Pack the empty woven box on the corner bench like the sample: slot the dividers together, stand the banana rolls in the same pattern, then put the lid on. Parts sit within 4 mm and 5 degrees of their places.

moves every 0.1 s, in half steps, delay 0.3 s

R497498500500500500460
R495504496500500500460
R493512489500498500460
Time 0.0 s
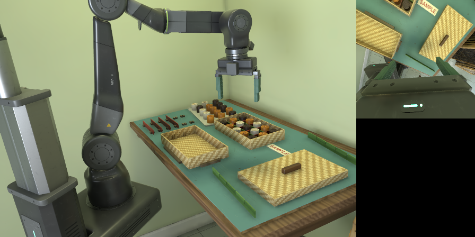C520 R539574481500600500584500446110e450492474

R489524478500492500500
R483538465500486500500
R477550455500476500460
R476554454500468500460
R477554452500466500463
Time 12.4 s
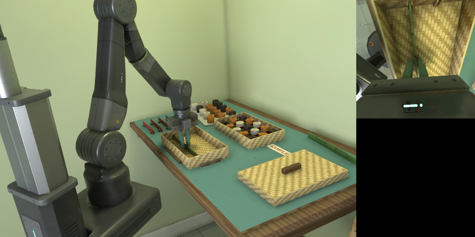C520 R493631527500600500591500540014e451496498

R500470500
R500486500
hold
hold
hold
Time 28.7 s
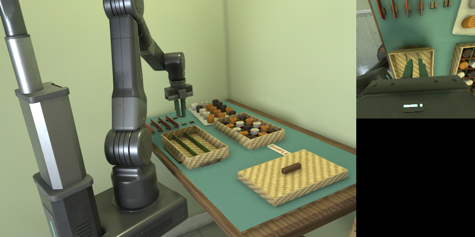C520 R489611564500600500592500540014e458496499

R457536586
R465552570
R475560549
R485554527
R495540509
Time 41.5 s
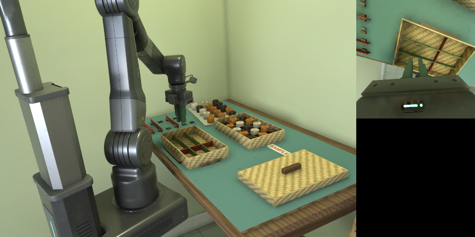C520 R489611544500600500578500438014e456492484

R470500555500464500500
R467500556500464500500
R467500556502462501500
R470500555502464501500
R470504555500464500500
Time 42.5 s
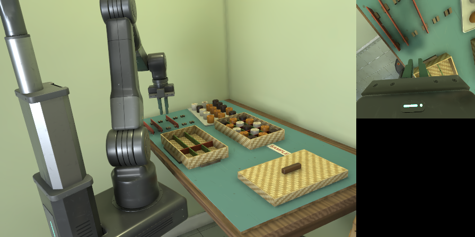C520 R471612576500600500600500504014e452498506

R475544542502468501500
R479554535502476501500
R488550521500486500500
R496536507501494498500
R500520500
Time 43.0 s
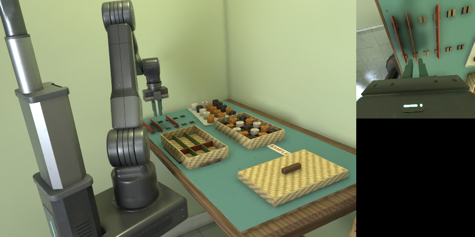C520 R463622590500600500593500536014e449506520

R500510497502500501500
hold
hold
hold
hold
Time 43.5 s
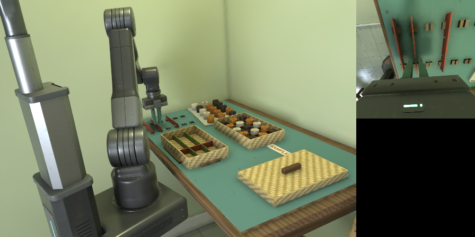C520 R461629592500600500591500540014e448509524

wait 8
R498504506
R493512515
R491520521
R491524521
R493518518
R494512511
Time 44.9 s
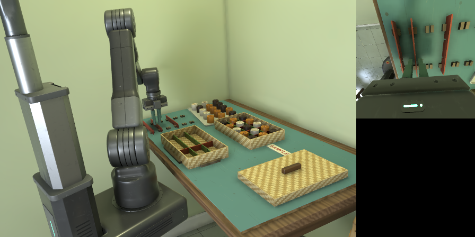C520 R460631594500600500591500540014e448511527

R498506506
R499502502
hold
R500498497500500500486
hold
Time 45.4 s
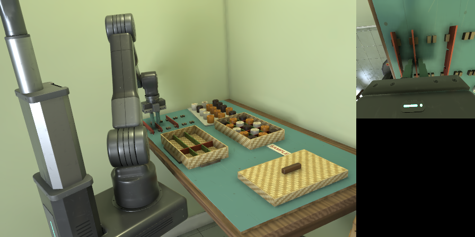C520 R459635598500600500591500540014e447514531

hold
hold
hold
hold
R500488497
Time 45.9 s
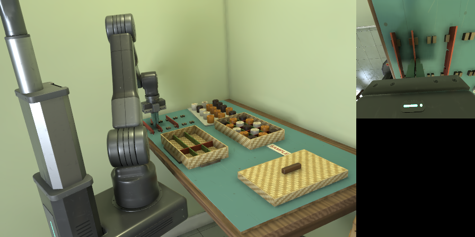C520 R459635598500600500591500540002e447514531

R500474497
R501452498
R501432496
R503424490500504500500
R510426482500508500500
R520442467500520500500
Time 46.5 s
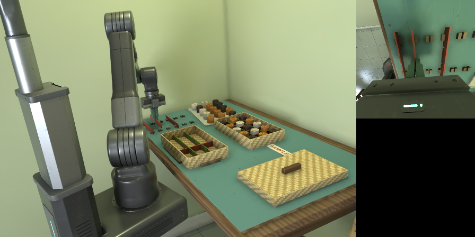C520 R459626598500600500591500540002e447510526

R526458454500530500500
R527472449500534500500
R527482449500536500500
R528490451500538500500
R528492451498536499500
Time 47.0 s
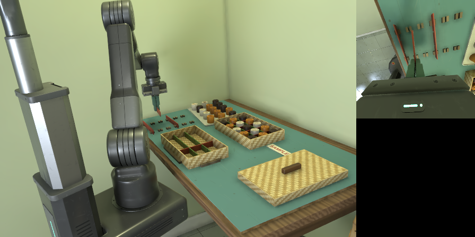C520 R464612589500600500598500520002e450502513

R529494449498536499500
R528494448500536500500
R528496448500536500500
R529498449500536500500
R528498451500536500500
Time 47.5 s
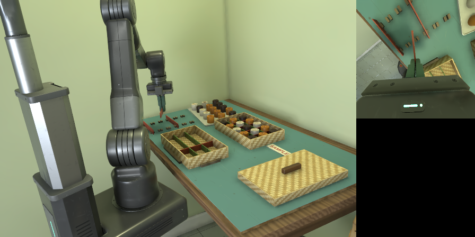C520 R472610577500600500599500488002e452498505

R528498451500536500500
R528498451500536500500
R528500448500536500500
R528500448500536500500
R528500451500536500500
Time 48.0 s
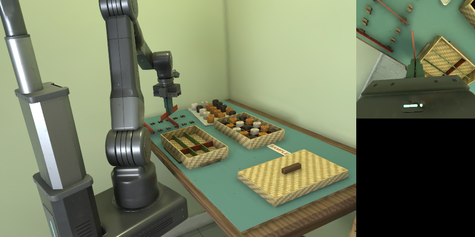C520 R481609562500600500587500451002e455494493

R528502451498536499500
R527504449498536499500
R528504451500536500500
R529506449500536500500
R529512446500532500500
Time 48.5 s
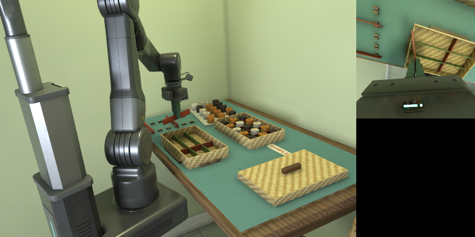C520 R489610548500600500565500424002e457492485

R530518445500528500500
R525522458498518499500
R516522474498508499500
R506518487
R501510496
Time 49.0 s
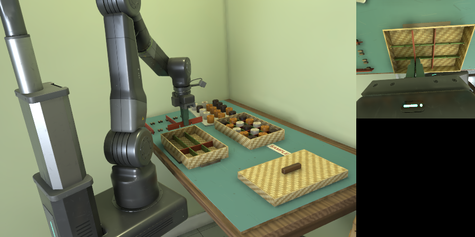C520 R497614535500600500541500409002e458491481

hold
R500500500
hold
hold
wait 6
R500508500503500497500
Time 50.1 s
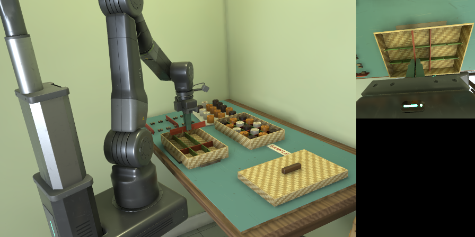C520 R498617533500600500540500409002e459492482

R500518500504500493500
R501524498504500493500
R503526500504500493500
R501522498
R498516499
R497510497
R494506498
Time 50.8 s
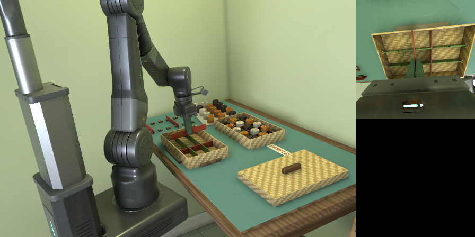C520 R498622534505600502540500409002e460492485

R495506496
R498508499
R498510499499500502500
R498510499499500504500
R501514498498500506500
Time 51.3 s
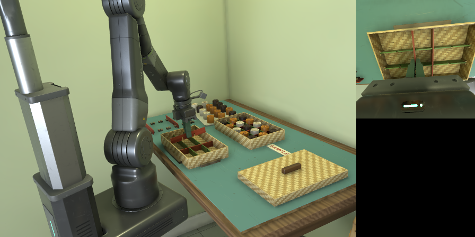C520 R497625533506600503540500409002e460493488

R501520498496500507500
R500522500498500506500
R501522498499500504500
R501524498
R498524499
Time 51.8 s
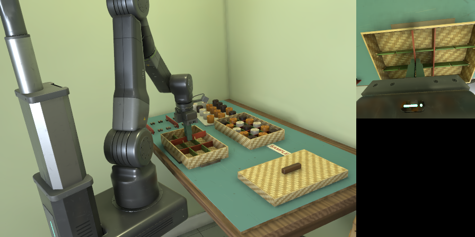C520 R497630533501600500541500409002e464495494

R498520499
R498514499
R498508499
hold
hold
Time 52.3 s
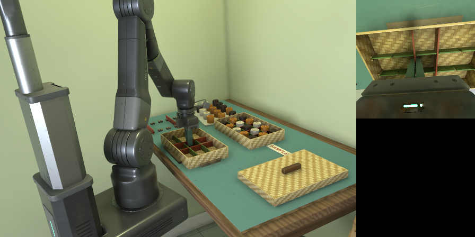C520 R498634534501600500541500409002e465497498

R500506497499500502512
hold
hold
hold
hold
hold
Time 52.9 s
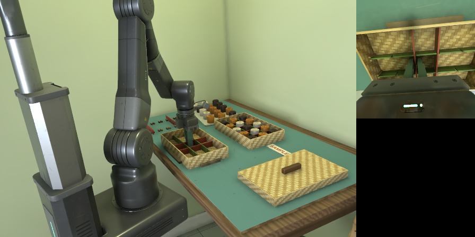C520 R497635533501600500541500409014e466497498

R500488500
R500474500
R498454499
R499436502
R497428510500494500500
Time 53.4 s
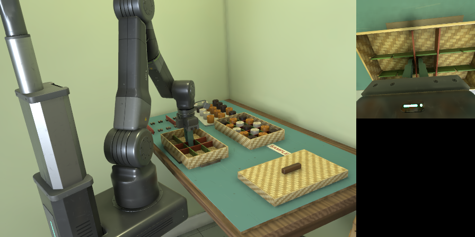C520 R498633533500600500541500409014e465496496

R494430523500486500500
R491446539500476500500
R489464551500468500500
R489478554500466500500
R488486552500464500500
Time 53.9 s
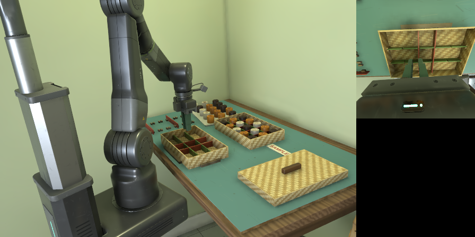C520 R496615539500600500550500413014e459492484

R488490552500464500500
R488492552502464501500
R488496552502464501500
R488496552500464500500
R488498555500464500500
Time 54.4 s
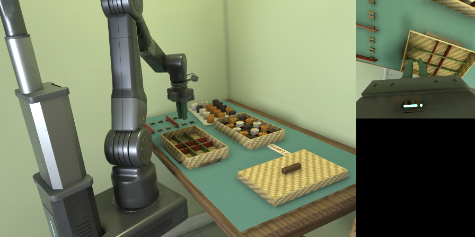C520 R492611554500600500577500436014e459494491

R486498554500464500500
R488500552500466500500
R488500552502466501500
R488502552502464501500
R488504552500464500500
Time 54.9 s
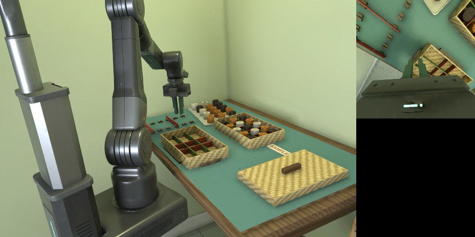C520 R489611569500600500594500466014e459497501

R488506552500464500500
R489508551500464500500
R488512549502464501500
R488516549502464501500
R489522545501466498500
